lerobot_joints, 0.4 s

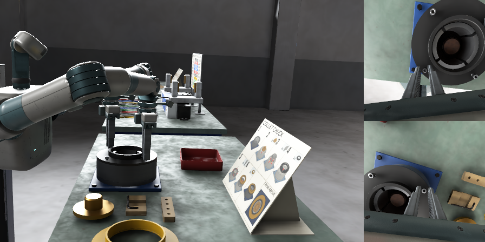R joints 117 24 -104 104 -67 82 57, 554 -65 121, 0 0 -100, 32 -95 0, 21. L joints 111 24 -86 130 112 -87 -48, 389 53 120, 0 0 -100, 44 -90 0, 21. Torso joints 544. Base. Camera 756 -1365 520, -6 98 -20, 100 7 5
{"right_j1.pos": 116.7, "right_j2.pos": 23.5, "right_j3.pos": -104.0, "right_j4.pos": 103.5, "right_j5.pos": -66.9, "right_j6.pos": 82.1, "right_j7.pos": 56.5, "right_grip.pos": 16, "left_j1.pos": 110.5, "left_j2.pos": 24.2, "left_j3.pos": -86.0, "left_j4.pos": 129.9, "left_j5.pos": 112.2, "left_j6.pos": -87.4, "left_j7.pos": -48.1, "left_grip.pos": 16, "t1.pos": 544.3, "forward.pos": 0.0, "left.pos": 0.0, "turn_left.pos": 0.0}

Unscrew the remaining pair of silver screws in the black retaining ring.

{"right_j1.pos": 123.4, "right_j2.pos": 21.5, "right_j3.pos": -113.2, "right_j4.pos": 103.6, "right_j5.pos": -61.6, "right_j6.pos": 75.1, "right_j7.pos": 113.8, "right_grip.pos": 16, "left_j1.pos": 103.5, "left_j2.pos": 23.2, "left_j3.pos": -78.1, "left_j4.pos": 129.8, "left_j5.pos": 110.5, "left_j6.pos": -95.0, "left_j7.pos": -106.0, "left_grip.pos": 16, "t1.pos": 543.7, "forward.pos": 0.0, "left.pos": -0.1, "turn_left.pos": 0.0}
